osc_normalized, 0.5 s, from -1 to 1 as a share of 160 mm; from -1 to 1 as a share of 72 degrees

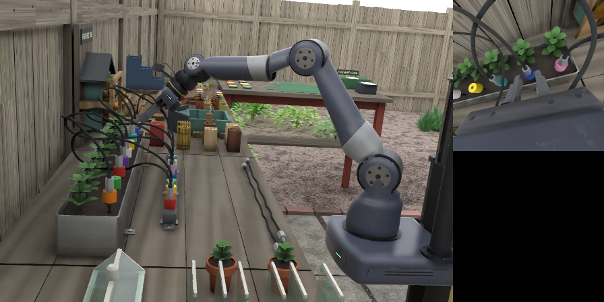R 716 -255 153, 70 1 -71, 0 -100 -2, 29. Base. Camera 626 1259 472, -11 -96 -26, -99 9 7

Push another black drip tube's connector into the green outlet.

[-0.467, 0.015, 0.490, -0.044, 0.041, 0.043, 0.47, 0.000, 0.000, 0.000]
